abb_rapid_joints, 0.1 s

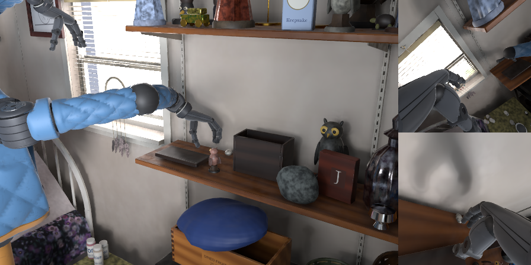R joints 100 38 -113 73 -126 75 -102, 647 -396 62, -1 -25 -97, 79 -59 15, 51, tips 17 12 124, 26 79 125, 6 79 125, -15 79 121. L joints 141 11 -84 88 104 -99 78, 366 -14 422, 0 0 -100, -100 0 0, 96, tips 17 13 122, 29 -106 124, 6 -107 125, -18 -107 121. Torso joints 663. Camera -473 -1193 563, 76 56 -32, 59 -81 -2
T_ROB_R: MoveAbsJ [100.1,37.9,-113.0,73.2,-125.9,75.0,-101.7], vmax, fine, tool0;
T_ROB_R: g_MoveTo 51.1;
T_ROB_R: Set_thumb [17.3,11.5,124.0];
T_ROB_R: Set_index [26.5,79.2,124.9];
T_ROB_R: Set_middle [5.6,79.1,124.5];
T_ROB_R: Set_ring [-15.5,79.4,120.8];
T_ROB_L: MoveAbsJ [141.4,11.3,-83.9,87.8,103.8,-99.2,78.4], vmax, fine, tool0;
T_ROB_L: g_MoveTo 96.0;
T_ROB_L: Set_thumb [16.8,12.6,122.0];
T_ROB_L: Set_index [29.1,-105.9,123.5];
T_ROB_L: Set_middle [5.6,-106.9,124.6];
T_ROB_L: Set_ring [-18.0,-107.0,121.0];
Set_torso [662.7];

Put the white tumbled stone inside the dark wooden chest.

T_ROB_R: MoveAbsJ [97.7,35.5,-110.6,61.9,-123.1,71.7,-101.6], vmax, fine, tool0;
T_ROB_R: g_MoveTo 49.4;
T_ROB_R: Set_thumb [17.3,12.5,123.9];
T_ROB_R: Set_index [26.6,79.0,125.1];
T_ROB_R: Set_middle [5.6,79.1,124.8];
T_ROB_R: Set_ring [-15.8,79.1,120.7];
